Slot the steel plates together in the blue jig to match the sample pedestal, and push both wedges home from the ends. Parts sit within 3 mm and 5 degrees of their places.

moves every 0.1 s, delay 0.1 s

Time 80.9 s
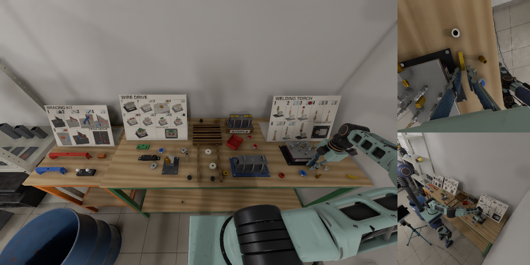C547 R661675346500600500499500400016e622575273

R500504500
R500502500
hold
R500500500500500500484
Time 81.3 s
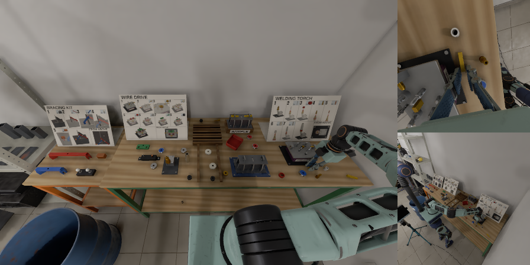C547 R661676346500600500499500400016e622576273

hold
hold
hold
hold
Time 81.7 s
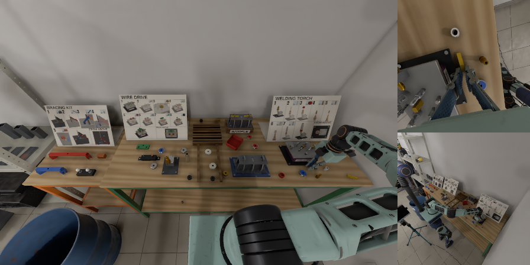C547 R661676346500600500499500400009e622576273

hold
hold
hold
R500488500
R499475500e499488496
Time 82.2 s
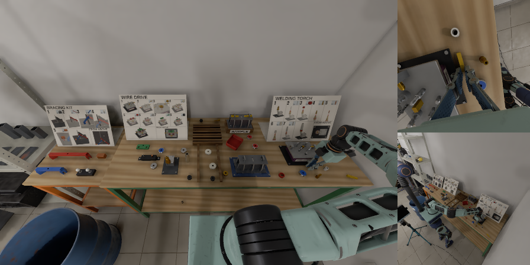C547 R661675346500600500499500400009e622575273

R499461500500501500500e497480495
R499453500500502500500e496476497
R494449500e494473495
R486451500499502501500e492472493
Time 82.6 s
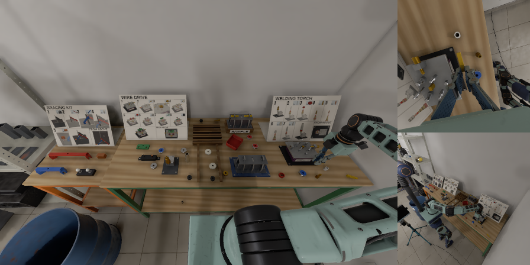C547 R660658346500600501497501400009e621567271

R475457501
R464465502500502501500
R454477502500503501500
R449489502499504501500e491479492
